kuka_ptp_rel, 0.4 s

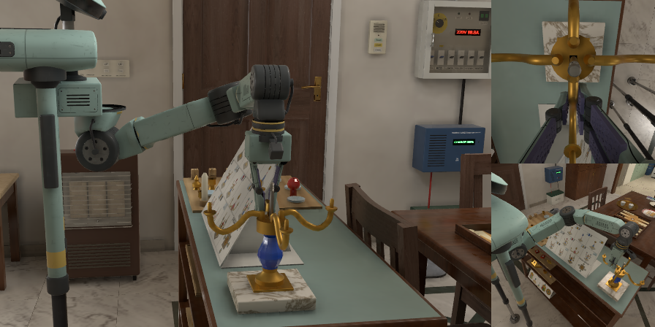R joints 18 110 83 77 72 102 -2, 520 -484 176, 0 2 -100, -99 11 0, 11. Torso joints 618. Base. Camera 139 -1622 515, 28 94 -21, 96 -28 2

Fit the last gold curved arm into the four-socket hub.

PTP_REL {A1 -0.40, A2 -0.64, A3 0.29, A4 0.94, A5 0.43, A6 -0.70, A7 0.20}
GRIP(0.0)
